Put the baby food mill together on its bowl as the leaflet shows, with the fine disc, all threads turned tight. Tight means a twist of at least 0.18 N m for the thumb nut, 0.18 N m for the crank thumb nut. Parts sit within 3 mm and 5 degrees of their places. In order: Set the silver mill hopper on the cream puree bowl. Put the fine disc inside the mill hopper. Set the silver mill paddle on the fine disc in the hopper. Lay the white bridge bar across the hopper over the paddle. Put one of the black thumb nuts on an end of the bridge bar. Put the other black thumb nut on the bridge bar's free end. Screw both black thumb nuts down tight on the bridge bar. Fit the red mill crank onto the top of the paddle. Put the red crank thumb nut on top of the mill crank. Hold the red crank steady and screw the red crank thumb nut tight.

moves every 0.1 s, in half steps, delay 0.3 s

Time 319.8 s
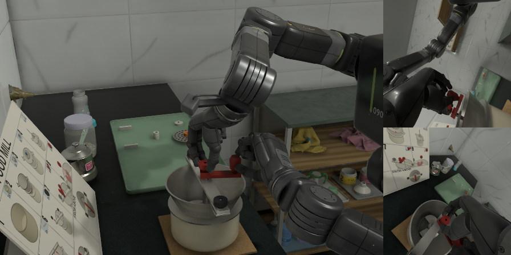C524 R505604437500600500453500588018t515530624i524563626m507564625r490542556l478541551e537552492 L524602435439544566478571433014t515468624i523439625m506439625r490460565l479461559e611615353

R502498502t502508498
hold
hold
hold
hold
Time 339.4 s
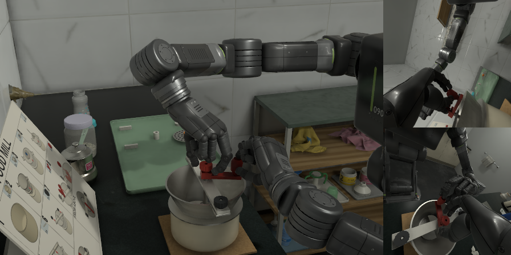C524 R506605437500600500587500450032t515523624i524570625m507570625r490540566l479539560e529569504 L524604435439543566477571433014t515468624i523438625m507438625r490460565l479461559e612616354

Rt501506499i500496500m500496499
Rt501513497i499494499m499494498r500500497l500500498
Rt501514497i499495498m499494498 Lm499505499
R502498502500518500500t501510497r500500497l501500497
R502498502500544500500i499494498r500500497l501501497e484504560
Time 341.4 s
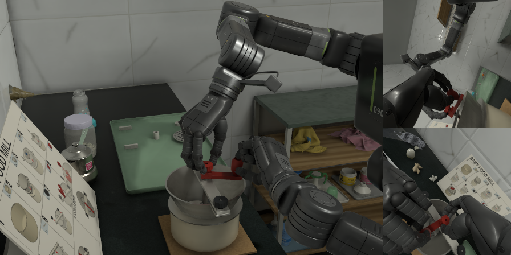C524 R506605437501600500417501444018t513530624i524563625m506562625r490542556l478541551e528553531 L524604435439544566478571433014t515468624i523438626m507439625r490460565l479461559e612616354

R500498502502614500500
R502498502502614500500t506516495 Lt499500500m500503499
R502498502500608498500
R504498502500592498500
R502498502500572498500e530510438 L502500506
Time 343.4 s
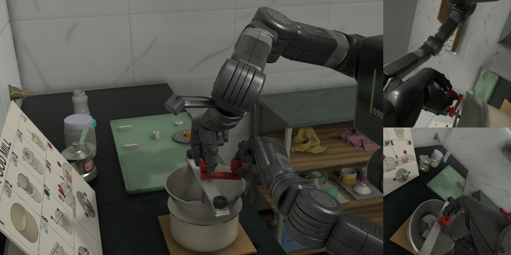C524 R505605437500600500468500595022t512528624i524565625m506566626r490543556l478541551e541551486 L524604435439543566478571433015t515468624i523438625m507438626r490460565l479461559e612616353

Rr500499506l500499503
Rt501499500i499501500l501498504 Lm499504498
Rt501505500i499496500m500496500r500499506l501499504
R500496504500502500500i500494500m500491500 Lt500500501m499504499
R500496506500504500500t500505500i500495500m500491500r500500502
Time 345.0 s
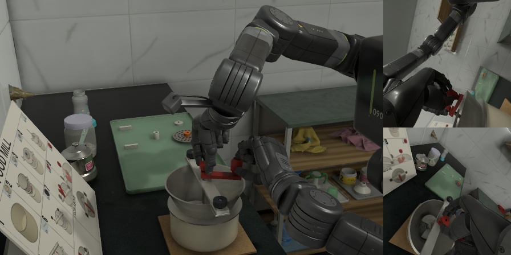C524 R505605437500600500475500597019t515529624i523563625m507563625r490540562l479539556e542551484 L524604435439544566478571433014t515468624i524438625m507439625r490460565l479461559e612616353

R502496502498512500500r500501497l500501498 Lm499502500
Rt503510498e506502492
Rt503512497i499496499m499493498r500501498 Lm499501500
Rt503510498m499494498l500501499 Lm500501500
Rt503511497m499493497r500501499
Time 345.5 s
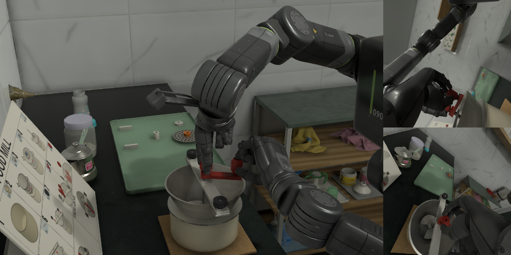C524 R505604437500600500499500600019t514529624i524563625m507564625r490541558l479540553e547550477 L524604435439544566478571433014t515468624i524438625m507439625r490460565l479461559e611616353

Rt502508498i499497499m500495498
R502498504500502500500t500502500i500499500m500499500l500499500
Rt500499500i500501500m500501500r500499501l500499501
Rt500499500i500501500m500502500
R502498502500492500500t500498500i500502500m500502500 Lm501501499
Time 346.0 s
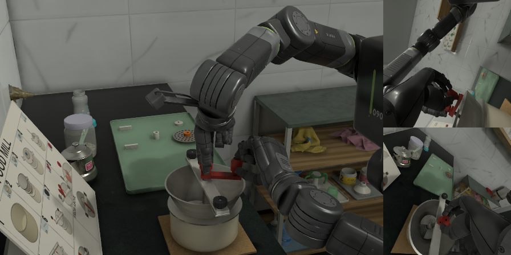C524 R505604437500600500499500600019t515530624i524563625m506563625r490542556l478541551e548550477 L524604435439544566478571433014t515468624i524438625m506439625r490460565l479461559e611616353

R502500504500468500500t500498500i500503500m500503500e490478522 L502498504
R500500506500440500500t500495500i500506500m500506500r500500502l501500502e474470548
R500498506500414500500r500499504l501498503e461474574
R502498502500398500500l501499505e449496588
R502494500498392500500e443516598
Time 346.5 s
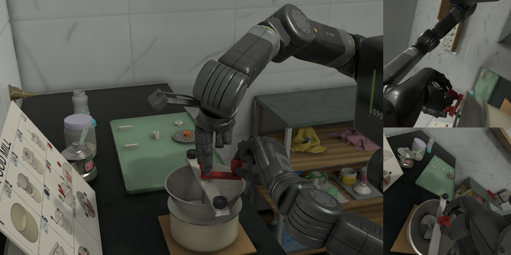C524 R505605437500600500490500600024t515527624i524566625m506566626r490541557l478540552e547548479 L524604435439544566478571433015t515468624i524438625m507439625r490460565l479461559e612616353

R502496500498390500500r500500502l500500503
R500496502498390500500r500500502
R502498502498388500500r500500502l500500502 Lm499501500
R502498504500390500500r500500502
R502500504500390500500r500500502
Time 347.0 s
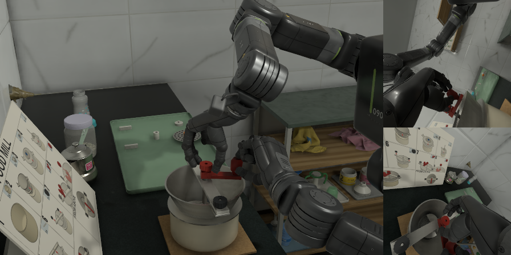C524 R505605437500600500416500554033t515523624i524571625m506572625r490540562l479539557e535546502 L524604435439544566478571433015t515468624i524438625m507438625r490460565l479461559e612616353

R502500504498388500500r500500502e485530594
R500500504498392500500
R500500504500400498500
R500500502500408498500
R500500500498412498500
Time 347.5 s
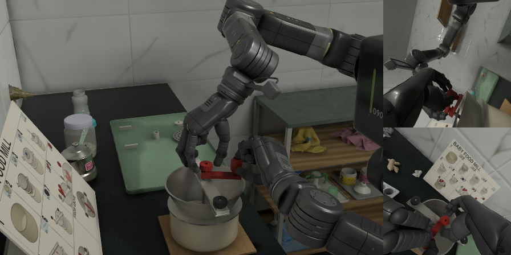C524 R506604437500600500410500456033t515523624i524571625m506572625r490540565l478539559e529550528 L524604435439544566478571433015t515468624i524438625m506438625r490460565l479461559e612616353

R500500502498416498500e492542504
R500500502498414500500e492536484
R502498502500410500500 Lm501501500
R502500500500404500500
R502500500500398500500
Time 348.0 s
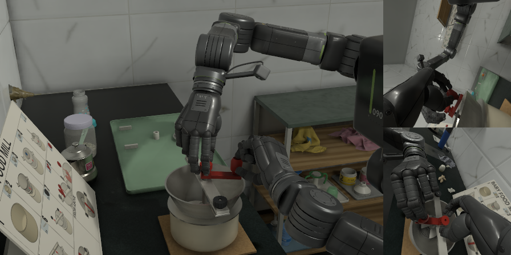C524 R505604437500600501474501403033t515523624i524571625m506572625r490540566l479539559e527561537 L524604435439544566478571433015t515468624i524438625m506439625r490460565l479461559e612616353

R502500500500392500500e505512396
R502498502500406500500
R502496502500426500500
R502498504500446500500
R502498504502462502500 Lm499502499
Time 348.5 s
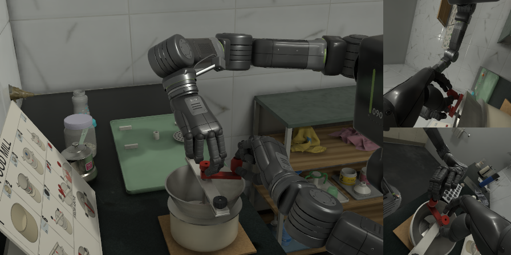C524 R505605437500600500551500414033t515523624i524571625m506572625r490540566l479539559e526570520 L524604435439544566478571433015t515468624i524438625m507438626r490460565l479461559e612616353

R502498504502480502500
hold
hold
R500498502500502502500t500502500i500499500m500498500
R502500502t500507500i500493500m500492500 L500498502
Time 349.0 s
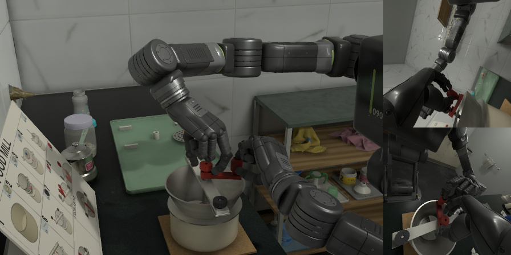C524 R506604437501600500589499453033t515523624i524571625m506572625r490540566l479539559e529568503 L524604435439544566478571433014t515468624i524438625m506439625r490460565l479461559e612616353

R502500502500502502500t500503500i500497500m500498500
Rt501506499i499497500m500497499
Rt500501500i500498500m500497500
Rt500503500i500495500m500495500 Lm501501500
Rt500498500i500495500m500495500
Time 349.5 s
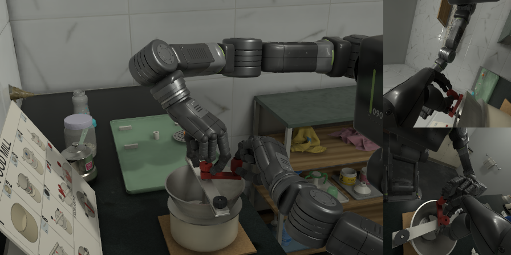C524 R506605437500600500588500453024t515527624i524566625m506567626r490540566l479539559e529569504 L524604435439544566478571433014t515468624i524438625m506439625r490460565l479461559e612616353

R502498502500506500500t500503499i500499499m500499499
R500498502500528500500t501510497i499497498m500498498r500500498l500500498
R500498504500556500500t501515496i499496498m500496498r500500497l501500497e482504572
R500498506500584500500t502510498i499496499m500496499
R502496504498602500500t502509498i499495499m500495498r500500497l501501497e487494612
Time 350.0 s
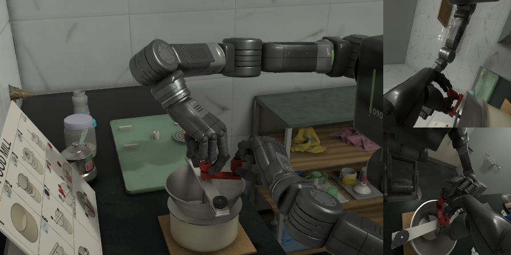C524 R506605437499600500587501451021t515527624i524563626m506563625r490540566l479539559e529569504 L524604435439544566478571433015t515468624i524438625m507439625r490460565l479461559e612616353

R502498502498604500500t503511498i499494499m500494498r500500497 Lm499501500
R502498502498602500500t503513496i499493498m500493497l500500498e505460584
R502498500498596500500t503514496r499500497l500500498
R502498502498590500500m500494498l500500498e514434538
R502496502498588500500r500501497l500501498 L500496502m500501499
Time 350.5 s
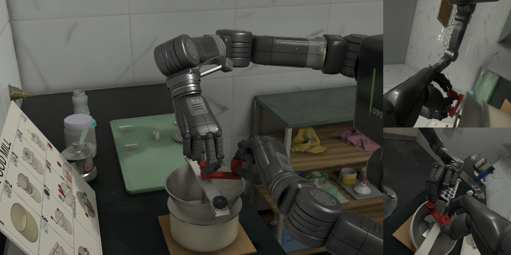C524 R505605437500600502532502405019t514530624i524564625m506564625r491540561l479540555e526568528 L524604435439544566478571433014t515468624i524438625m507439625r490460565l479461559e612616353

R502496502500588500500
R502498500500588500500
R502498500500594500500r499501499l500501499e504480462 Lt500500501
R502498500500604500500 Lm501501500
R502498500500612500500
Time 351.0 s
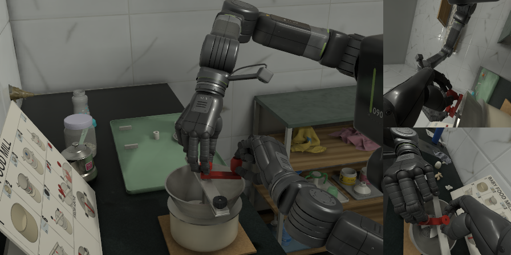C524 R505605437500600501459501409018t514530624i524564625m507563625r490541558l479540552e529551536 L524604435439544566478571433015t515468624i524438625m506439625r490460565l479461559e612616353

R502498502500614500500t503514496r500502499
R502498502500614500500 L502498502
R500498502502614500500e523496390
R502498502502614500500
R502496500500616500500e513554404 L500498504t501499499
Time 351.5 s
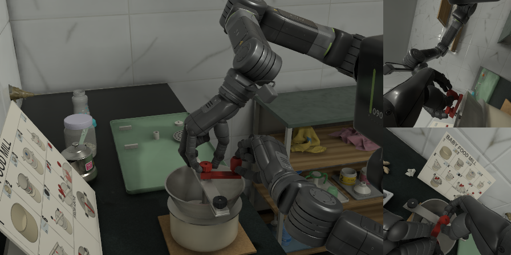C524 R505605437501600500403501477018t514530624i524563625m507563625r490542556l478541551e531545520 L524603435439544566478571433015t515468625i524438625m507438625r490460565l479461559e611616353

R502498502500604498500 L500498504
R502500506502584496500t505514496e522530432 Le500500500
R504498504502562498500e530500446 Lm499502499
R506496502500544498500e526492462
R504496502500526498500 L502498502t500499500
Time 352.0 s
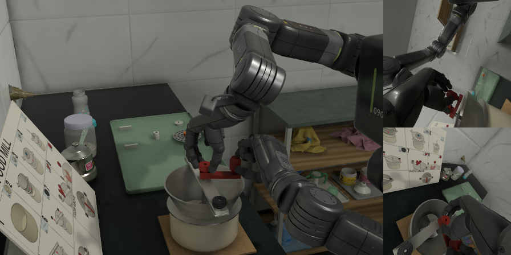C524 R505605437499600499436501577018t514530624i524563625m507564625r490543556l478542551e535552495 L523603435439544566478571433015t515468624i524438625m507438626r490460565l479461559e611615353

Re510496490
R502498502500502500500
hold
hold
hold
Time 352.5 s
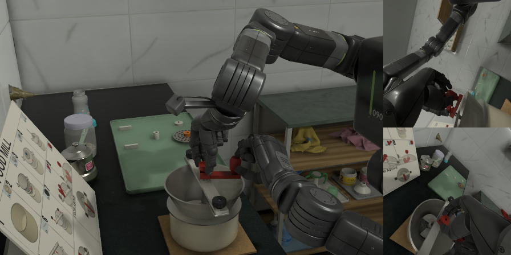C524 R505605437500600500466500594018t515530624i524564625m507564625r490543556l478542551e540552487 L524603435439544566478571433014t515468624i524438625m506438625r490460565l479461559e611616353

Lm501502499
L502498502
hold
L502498502m500502500
L500498502t500499500
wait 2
R502498504498502500500t502510497i499495499m499495498
R502498504498504500500t501503499i500498499m500498499
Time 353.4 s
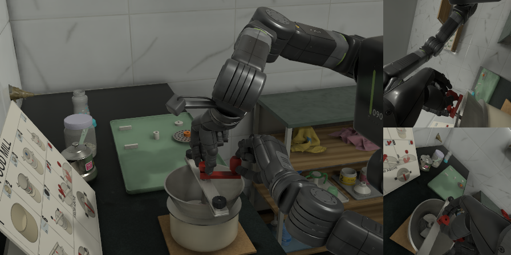C524 R505605437500600500466500594018t516530624i524564625m507564625r490543556l478542551e540551487 L524603435439544566478571433014t515468624i524438625m507439625r490460565l479461559e611616353

R500498504500504500500t500499500i500501500m500501500
R502498502500498500500t500499500i500501500
R502498502500474500500t500499500i500502500m500502500e490498520 Lm499501499
R502498502500444500500t500498500i500502500m500503500e474504542
R500498504500416500500t500495500i500505500m500506500r500499501l500499501
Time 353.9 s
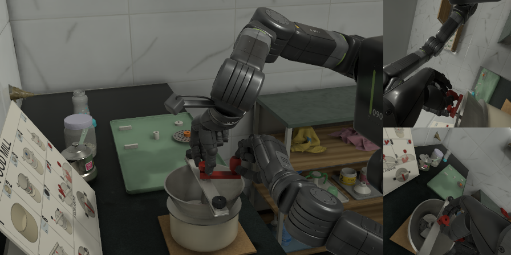C524 R505605437500600499468501595021t516529624i524565625m507565625r490543556l478542551e540552487 L524603435439544566478571433014t515467624i524438625m507439626r490460565l479461559e611616353

R500498504500398500500t500495500r500499502l500499504e475474578 Lt500501500
R502496504500390500500i499503500r500498506l500499503
R504498502500390500500r500499504l501499506
R502496502498388500500r500499507l501499504 Lm501501500
R502498502498388498500l501499504 Lm501500500
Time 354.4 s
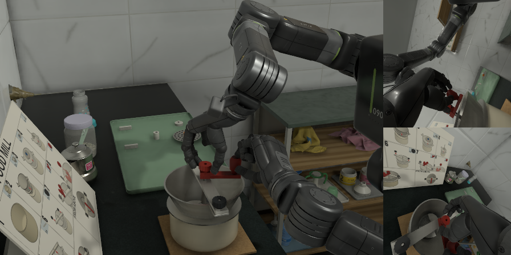C524 R505605437500600500416500554032t516524624i524570625m507571625r490542558l478540553e535549500 L524603435439544566478571433014t515468624i524438625m506439625r490460565l479461559e611615353

R502498504500388498500t499499500r500499503e483526594
R500498504500388500500r500500501 Lm500499500
R500498502498396500500r500500501e490536572 Lm500499501
R500500502498404498500
R500498502498408498500
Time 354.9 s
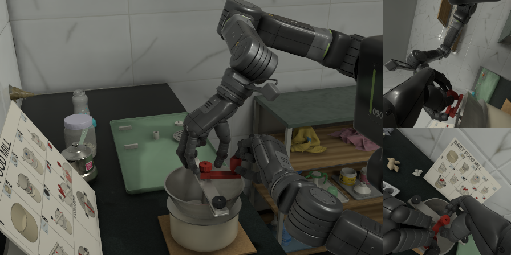C524 R506605437501600501410501456033t515523624i523571625m507571625r490540565l479539559e529551525 L524603435439544566478571433015t515468624i524438625m507439625r490460565l479461559e611616353

R500498502498410498500
R500500502498410498500e492544492
R500500502498410500500
R500498502500408500500e494530452
R502498502500404500500
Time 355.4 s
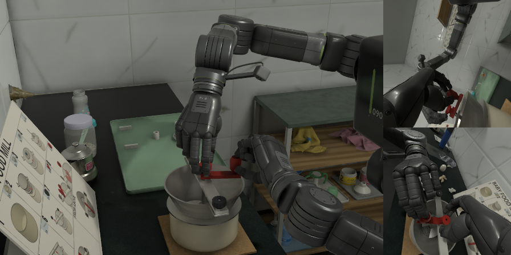C524 R506605437500600501476501403033t515522624i523571625m507571625r490540566l479539559e527562537 L524603435439544566478571433015t515468624i524438625m507438626r490460565l479461559e611616353

R502496500500396500500
R502500500500400500500
R502500500500420500500
R504498502500442500500 Lm500501499
R504498504500460502500
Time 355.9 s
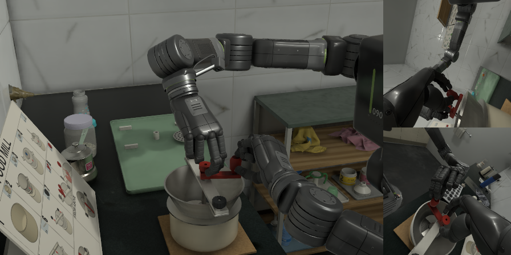C524 R505605437500600501560501420034t515522624i523571625m507571625r490540566l479539559e526570522 L524603435439544566478571433015t515468624i524438625m507438626r490460565l479461559e612615353

R502498504500476502500
R500498504
hold
hold
Ri500501500
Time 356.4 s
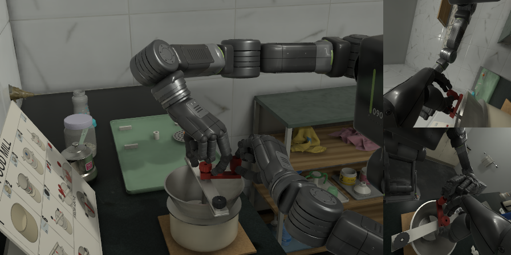C524 R506605437500600500587500451034t515522624i523571625m507571625r490540566l479539559e529570505 L524603435439544566478571433015t515468624i524438625m506439625r490460565l479461559e612615353

Rt500505500i500495500m500494500 L500498502
R500498500500504500500t500511500i500490500m500490500 L498498502
Rt501503500i500499500m500499500
Rt500499500i500500501m500499500
Rt500501500i500499500m500498500
Rt501509499i500494499m500493499r500500498l500500499
Rt501515496i499492497m499492497r500500497l501500497
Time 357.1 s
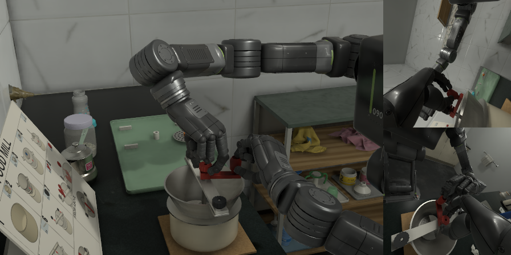C524 R505605437500600500586500449021t515528624i524565625m507565625r490540566l479539559e529569505 L523603435439544566478571433015t515468624i524438625m507439625r490460565l479461559e611616353

R502498504500504500500t501515496i499493498m499493497
R502498504500522500500t501515495i499492498m499492497r500500497l501501497e490496526
R502498502500544500500r500500497
R502498504500564500500t502514496l500500498
R502498504500580500500i499493498r500500497l500500498 Lt500499500
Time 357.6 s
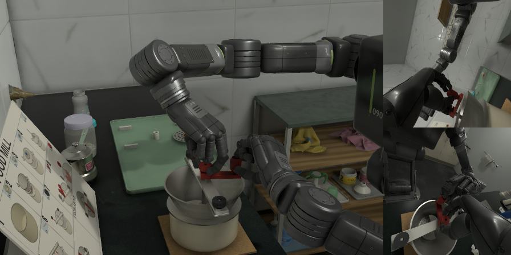C524 R505605437500600500586500448018t515530624i524563625m506562625r490540563l479539557e529570505 L523603435439544566478571433015t515468624i524438625m507439625r490460565l479461559e611616353

R502496502498588500500e493492592
R502496502498586500500t503515496r500501497l500501498
R502496502498572500500
R502498500498556500500
R500498500498540500500t506516495i498495498m500493497r499501499l500501499e504476524
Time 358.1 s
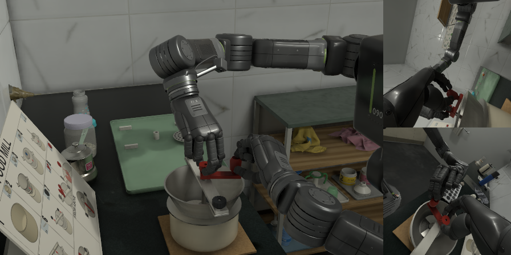C524 R505605437500600501541501409018t513529624i524562625m506562625r490540559l479540554e526569525 L523603435439544566478571433015t515468624i524438625m507439625r490460565l479461559e611615353

R500496502500528500500 Lt501498500m500500501
hold
R502498500500506500500t508516496i499495499r500501499l500501499
hold
R502496502
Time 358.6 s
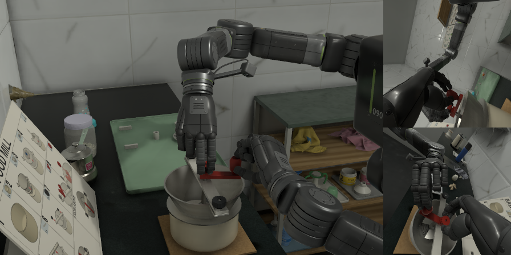C524 R505605437500600501496501400018t511529624i524562625m506562625r490542557l478541552e526564535 L523603435439544566478571433015t514469625i524438625m507438625r490460565l479461559e611616353

Lt501498499m499501499
Rt506512497i499495498m500495498
R502498502500502500500t502504499i500498499m500498499
R502498502500504500500t500499500i500501500m500501500
Rt500499500m500501500 Lt501498500m501500500
R502498502500498500500t501498500i500502500m500502500
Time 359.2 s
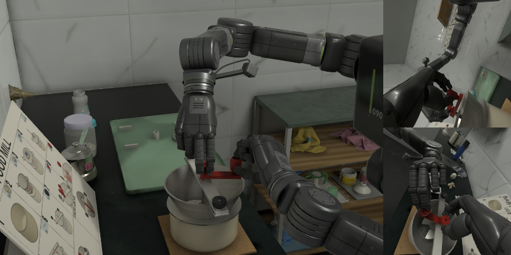C524 R505605437500600501493501400018t512529624i524563625m506562625r490542556l478542551e527563535 L523603435439544566478571433015t515468624i524438625m506439625r490460565l479461559e611616353

R502498502500476500500t501498500i500503500m500502500
R502498502500450500500t501495500i500506500m500506500r500499502l500499501
R502500502500424500500t502496500i500506500m500506500r500497503l501498504 Lt500501500
R500498502500406500500m500505500r500499506l500499503 Lt499501500
R502498502500398500500t502499500r500499504l501498505
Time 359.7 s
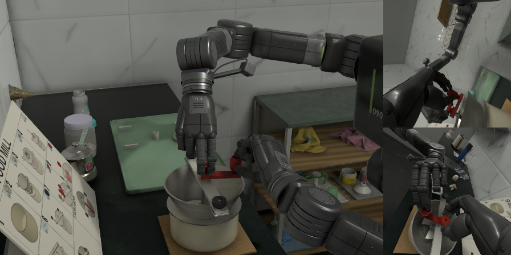C524 R505605437500600501504501400024t512526624i524566625m506565625r490542556l478542551e526564534 L523603435439544566478571433013t516466624i524438625m507439625r490460565l479461559e611616353

R502498502500400500500r500500503l500500503e515496390
R504498502500416500500t501500500r500500502l500500503 Lt500501500
R502496502500434502500r500500502l500500502
R502498504502454502500r500500502
R502498504502470500500r500500502
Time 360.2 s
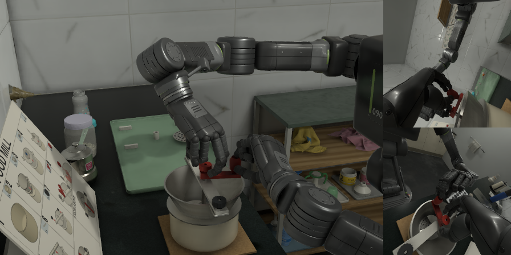C524 R505605437500600501572500430033t514523624i524571625m506571625r490540562l478540556e527570514 L523603435439544566478571433014t515467624i524438625m507438625r490460565l479461559e611616353

R502498504500484500500r500500502l501500501 Lm499501500
hold
Rl500499501
hold
Rt501502500i500498500m500498500e500490496
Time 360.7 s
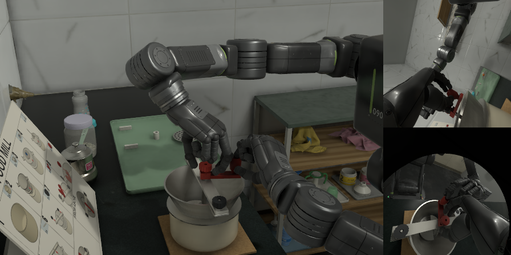C524 R505605437500600500593500464033t514523624i524571625m506571625r490540566l479540559e531568498 L523603435439544566478571433015t515468624i524438625m506439625r490460565l479461559e611616353

R502498502500502500500t501507500i500493500m500492500 Lm501500500
R500496502500504500500t500503500i500497500m500498500l501500500
R500498504500504500500t501507499i499498500m500498499r500500499l501500499
R502498504t501515496i499494498m500494497r500500497l501500497
Rt502523492i498489497m500489496
Rt502522493i499489497m500490497r500500497l501500497
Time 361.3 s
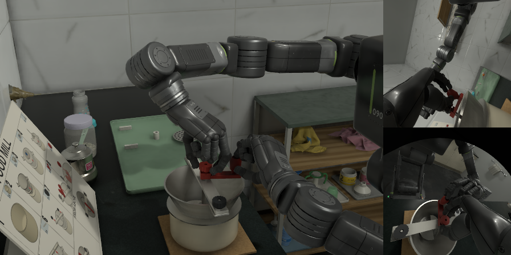C524 R505605437500600500593500462024t515527624i524566625m506566625r490540566l478539560e531567498 L523603435439544566478571433015t515468624i524438625m506439626r490460565l479461559e611616353

Rt503521493r500500497l501501497 Li500501500
Rt503522493i499490497m499490497
Rt503522492r500500497l500500498 Lm500500499
R502498502500502500500l500500498
R504498502500514500500r500501497l500500498
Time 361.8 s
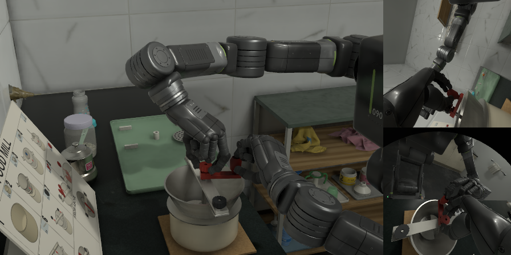C524 R505605437500600500592500461018t515531623i524564625m506564624r490540562l479539556e531567499 L523603435439544566478571433015t515468624i524438625m507439626r490460565l479461559e611616353

R504498502500526500500
R502498504500532500500 Lm500500501
R502498502500534500500t505522492i498490497r500501499l500501499e488498546
R502498502498534500500
R502498502498532500500
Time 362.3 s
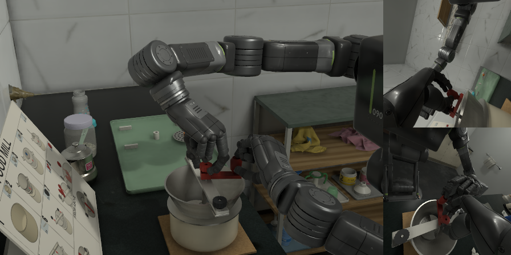C524 R505605437500600501587501450017t513531623i524564625m505564624r490541558l479540552e529567503 L523603435439544566478571433014t515468624i524439625m507439625r490460565l479461559e611616353

R502498502498532500500t506522492r499501499l500501499 Lt500499500
R502498502500534500500
R500498502500534500500
R500498500500532500500t509522492m500490496r500501499
R502498502498524500500 Lt501498500
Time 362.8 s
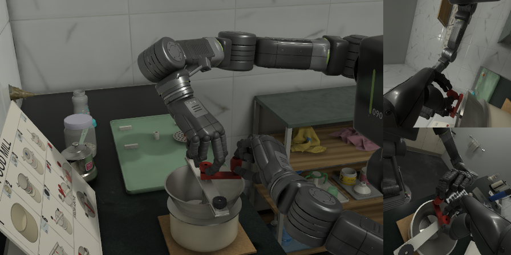C524 R505605437500600501568501427017t512531623i524563624m506564625r490542557l478541551e527567515 L523603435439544566478571433015t515469624i524439625m507439626r490460565l479461559e611616353

R502496502498516500500
R500498500500512500500t511522492 Lm500500499
R500498500500510500500e502490510
R502498502500510502500e500492510 Lt502497500
R502496502500510502500
